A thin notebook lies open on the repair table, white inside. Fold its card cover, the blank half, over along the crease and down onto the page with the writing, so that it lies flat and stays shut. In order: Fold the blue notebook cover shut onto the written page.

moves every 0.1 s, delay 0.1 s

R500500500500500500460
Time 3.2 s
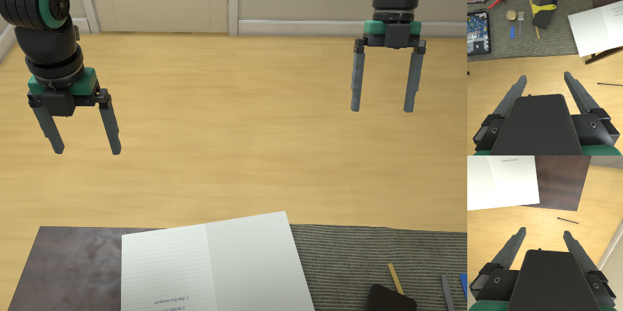C548 R442629364500600500400500502080e453525406 L564628387499588452400500502080e566538466

R507500496499498503460
R518500490498496507460
R533499483495493511462
R546497476491491514500
R555494473487489515500
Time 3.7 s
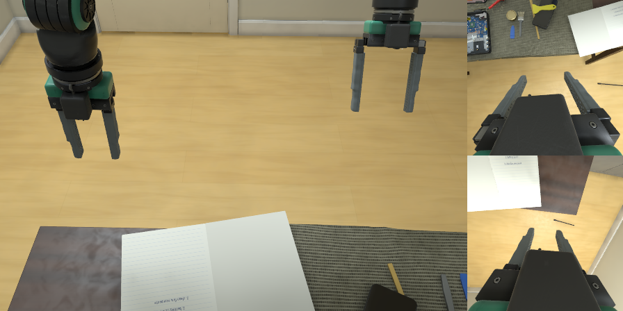C548 R450629360490599496401490497036e461527407 L564628386499588452400500502080e566538466

R561492473485488514500
R565489475483488512500
R568487478482488509500
R569485483481489507500
R570483487480488504500
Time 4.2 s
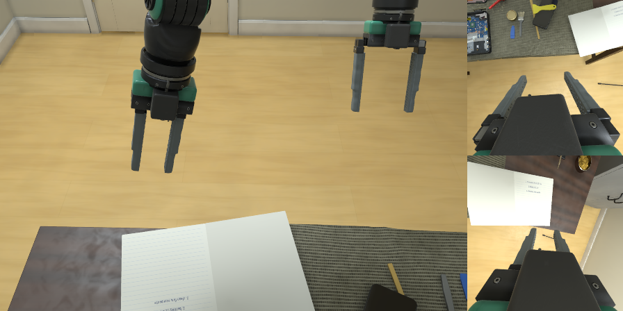C548 R474625350476593472405472486036e476530414 L564628387499588452400500502080e566538466

R571482492480488501500
R572481496480488499500
R572480501481488497500
R572479505482488496500
R571478510483488494500
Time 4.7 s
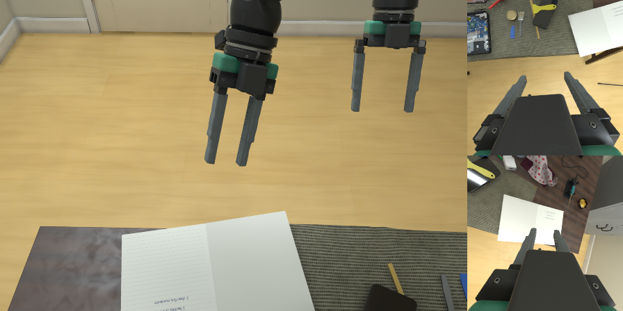C548 R502617349483582445408467479036e484533424 L564628387499588452400500502080e566538465

R570477514483488492500
R562479517486489492500
R552482516488491492500
R536487512492493494500
hold
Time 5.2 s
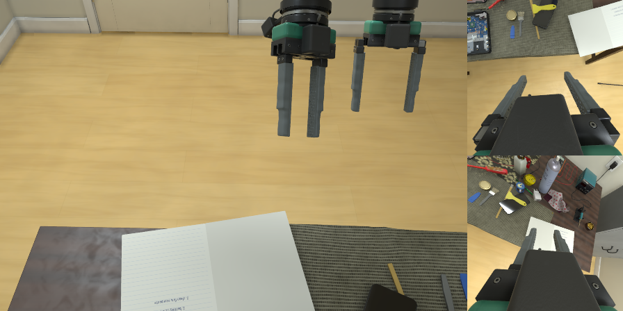C548 R525609354498571430408471473036e487535432 L564628387499588452400500502080e566538466

hold
hold
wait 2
R500501500
R500503500e501503500 L500503500e500503500
R500508500e501508500 L500508500e500508500
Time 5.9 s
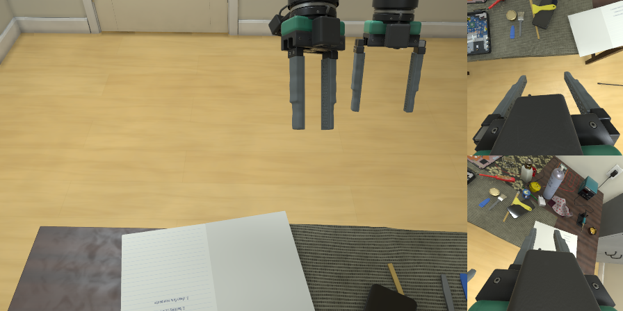C548 R527609355501570428408471471036e487535433 L564628387499588452400500502080e566538466

R500514500e500515500 L500515500e500515500
R500521500e500521500 L500521500e500521500
R500527500e502525499 L500527500e500526499
R500533500e504526497 L500533500e500528497
R500534500e504526497 L500534500e500529496
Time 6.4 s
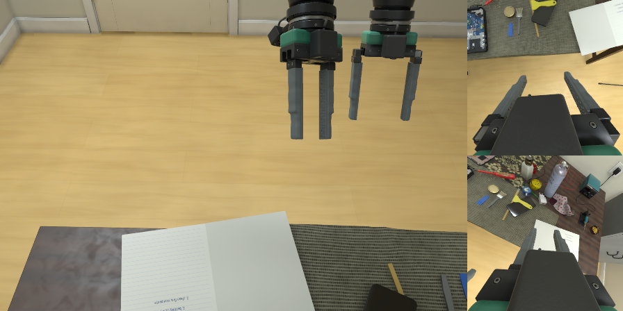C548 R527616355500570428409471472036e487542432 L564635387499588452400500502080e566546465

R500531500e502527498 L500531500e500528498
R500529500e501527499 L500528500e500528500
R500528500e501528500 L500528500e500528500
R500528500e500528500 L500527500e500528501
R500528500e500528500 L500528500e500528500
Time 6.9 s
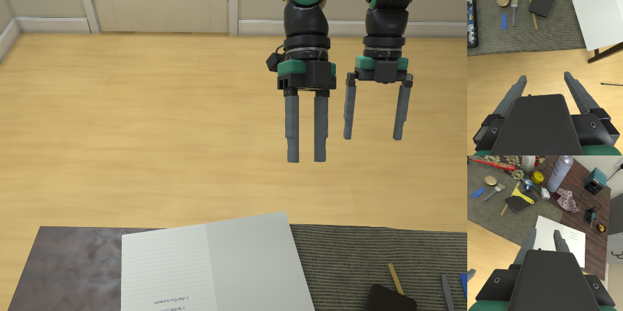C548 R527628355501570428409471472036e488553432 L564648387499588452400500502080e566557464

R500527500e500528500 L500527500e500528500
R500527500e500528500 L500527500e500528501
R500528500e500528500 L500528500e500528500
R500527500e500529500 L500527500e500528501
R500528500e500528500 L500528500e500528500
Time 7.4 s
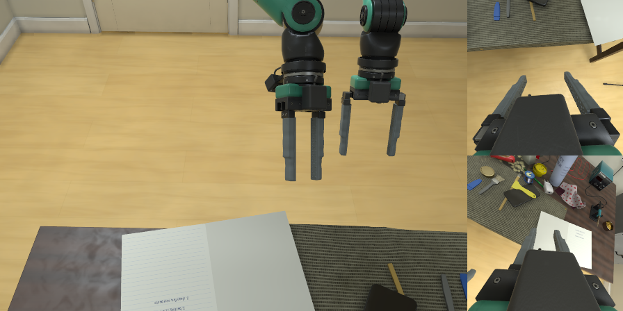C548 R527639355501570428409471471036e488564432 L564658387499588452400500502080e566568464

R500528500e500528500 L500528500e500528500
R500529500e501528500 L500529500e500528500
R500528500e500529500 L500528500e500528500
R500528500e500529500 L500528500e500529500
R500527500e500529501 L500527500e500529501
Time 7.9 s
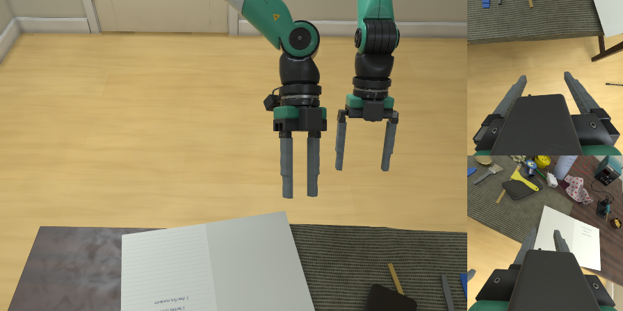C548 R527650355501570428408471471036e488575432 L564669387499588452400500502080e566579464

R500529501e500529500 L500528500e500529500
R500529500e500529500 L500528500e500529500
R500527500e499530501 L500527500e500529501
R500521500e496530503 L500522500e500528504
R500515500e497523503 L500516500e500521504
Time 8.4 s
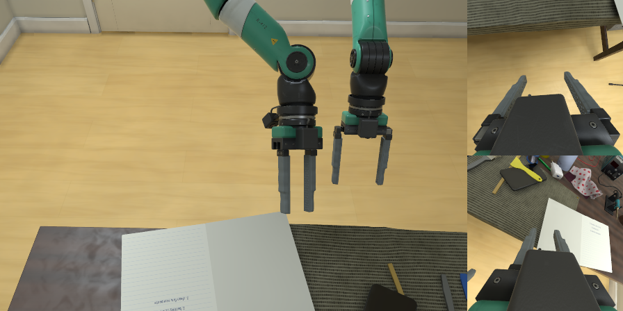C548 R527661355501570428408471471036e487586432 L564680386499588452400500502080e566590465

hold
hold
hold
hold
hold
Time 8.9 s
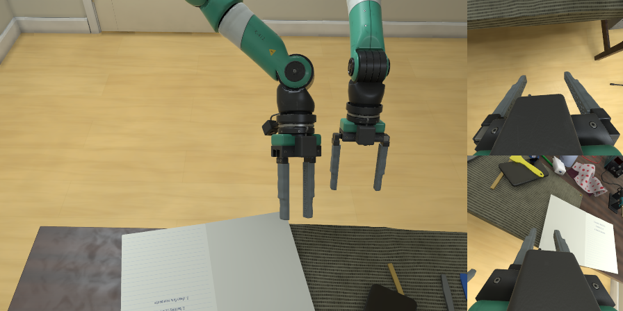C548 R527663355500570428408471472036e487590433 L564683387499588452400500502080e566593466

R499511499
R497521499
R494526499
R492523500
R490517500
R489511499
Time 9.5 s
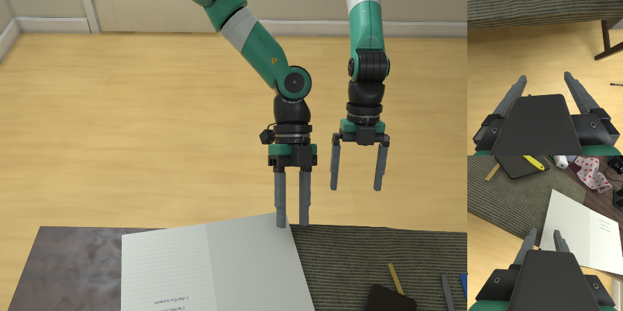C548 R526671354500570428409471472036e491587429 L564683386499588452400500502080e566593465

R490505498
R491501498
R494494499499500500500
R496486500
R495476500496500500500
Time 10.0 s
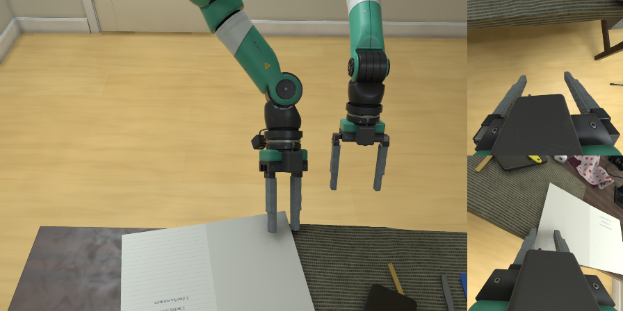C548 R522671354501570428408471472036e487589430 L564683387499588452400500502080e566593465

R492467500495499499500
R488461499493499499500
R483458498492499499500
R479461497492500497500
R478466497492500496500
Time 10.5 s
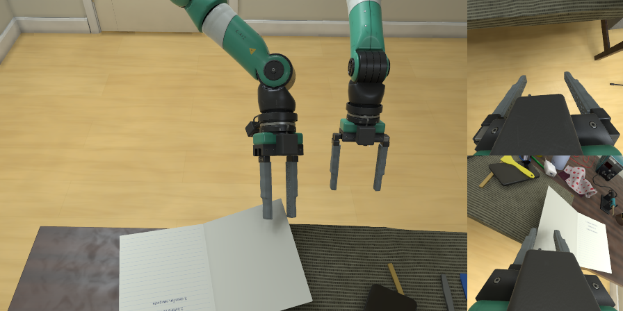C548 R519658353502564423408471473036e476594440 L564683387499588452400500502080e566593465

R483477498
hold
R496494499
hold
hold
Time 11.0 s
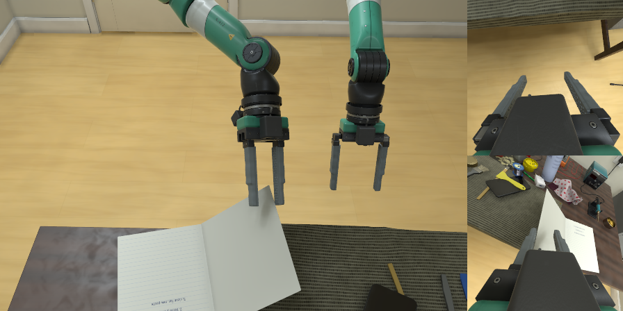C548 R514651353504560420407472474036e471594444 L564683387499588452400500502080e566593465

R499500500
hold
R498498500500500499500
R492492500499500496500
R483484499499501494500
R473477497499502491500
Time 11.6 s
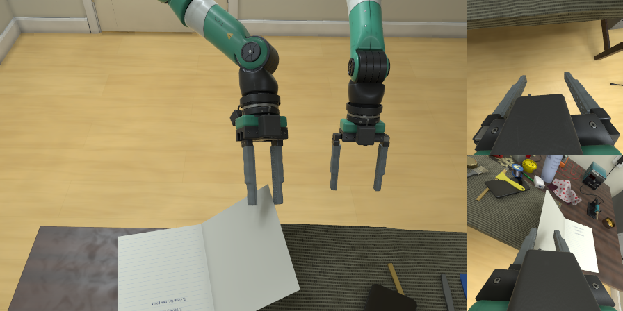C548 R512650353505559420407474475036e469595446 L564683387499588452400500502080e566593465

R465474495500503490500
R458477494501504488500
R454482493502505487500
R450490492502505486500
R448496491502506485500
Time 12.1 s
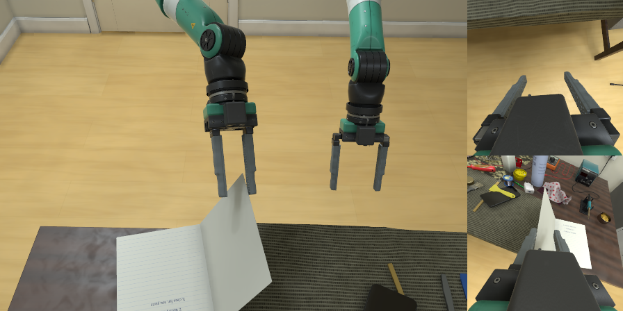C548 R498642351511559420403489478036e463595454 L564683387499588452400500502080e566593465

R445501490501506485500
R444505489501507485500
R444510489501507485500
R445516489502507486500
R446523489502506487500
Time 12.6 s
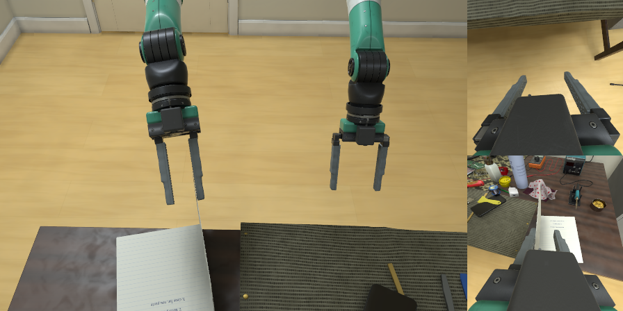C548 R477643347517559421401510486036e466595455 L564683387499588452400500502080e566593465

R450528490503506488500
R455531491505505489500
R462534492507504491500
R471536494509503495500
R479536496509501498500
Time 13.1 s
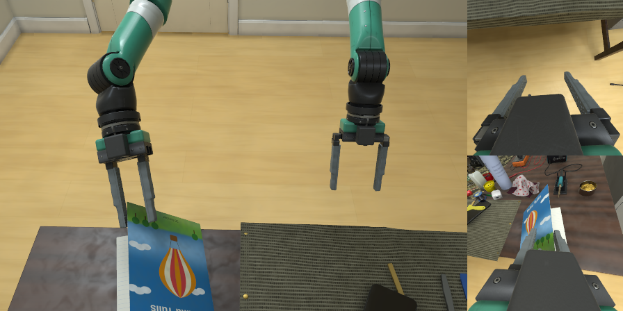C548 R458655344521561423404526494036e463595443 L564683387499588452400500502080e566593465

R485535497508500501500
R490532498507500501500
R493528499506500501500
R496523499505500501500
R498519500504500501500
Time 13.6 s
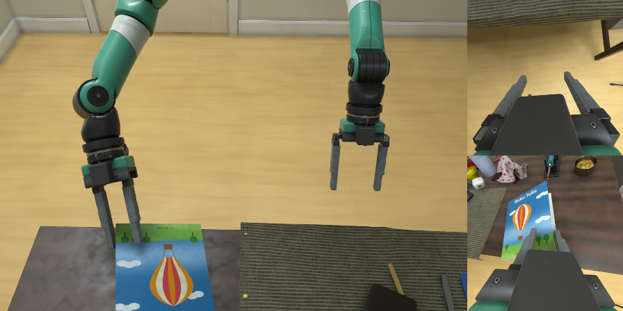C548 R453668342521568429404526496036e459593433 L564683387499588452400500502080e566593465

R498514500503500501500
R495508499
R493504499
hold
hold
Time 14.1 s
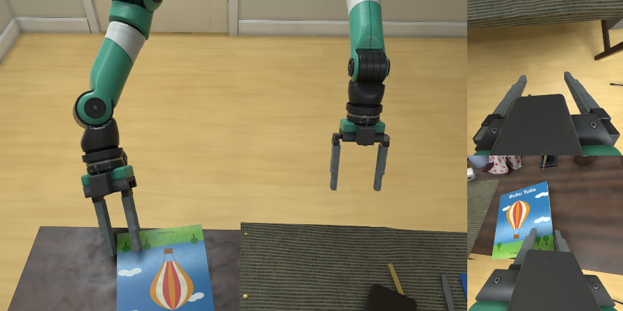C548 R452672342521570431403526497036e457592429 L564683387499588452400500502080e566593465

hold
hold
R499490501496499499500
R499480504491499499534
R500468511485499498500
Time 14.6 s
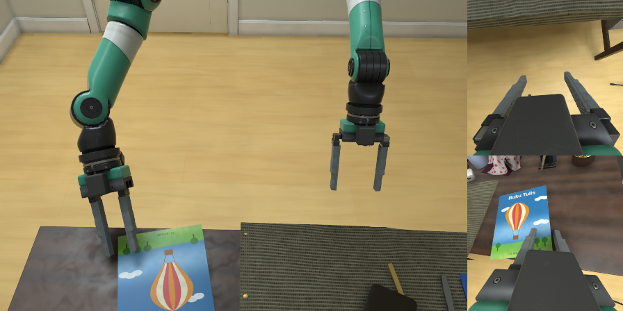C548 R451670342521568429404526496037e457592431 L564683386499588452400500502080e566593465

R503460519481500497540
R507458529480500496528
R509461536480500496500
R509469536482500497500
R507477531485500498500
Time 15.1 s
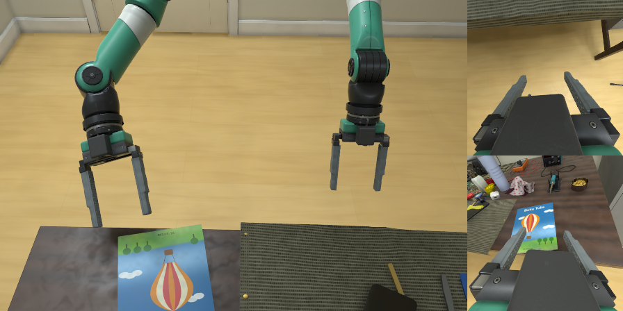C548 R453656353524548416405528489080e465595450 L564683387499588452400500502080e566593465

R505485520
hold
hold
R500499501
hold
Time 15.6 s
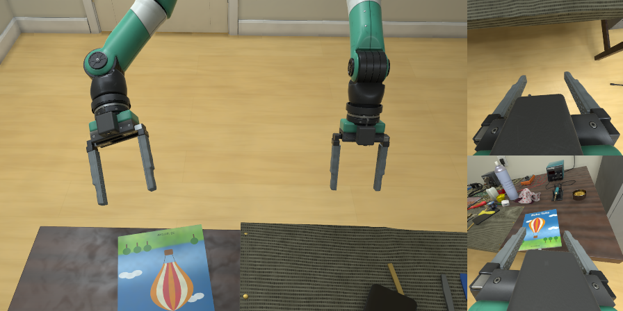C548 R454652358524541412405528487080e469595454 L564683386499588452400500502080e566593465

hold
hold
hold
hold
hold
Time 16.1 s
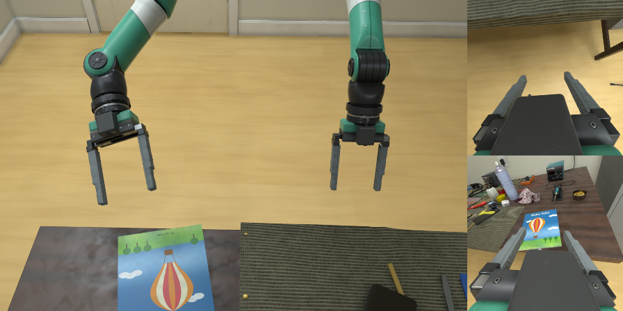C548 R454652358524541412405528487080e469595454 L564683387499588452400500502080e566593465

hold
hold
hold
hold
hold
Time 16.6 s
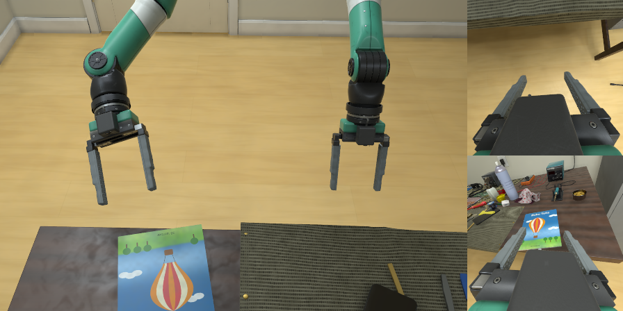C548 R454652358524541412405528487080e469595454 L564683387499588452400500502080e566593465

done
